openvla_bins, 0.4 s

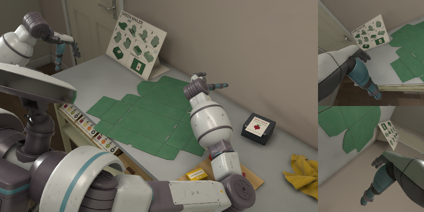R 260 -118 1500, 80 -18 57, -60 -32 74, 119, tips 21 -14 152, 30 130 154, 6 130 155. L -434 -216 1493, -2 77 63, -45 56 -70, 119, tips 21 14 152, 30 -130 154, 6 -130 154. Base. Camera 1059, 2 -77 -63

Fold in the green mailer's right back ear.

127 174 152 76 96 196 255 128 128 128 128 128 128 128 128 128 128 128 128 128 128 128 255 128 128 128 128 128 128 128 128 128 128 128 128
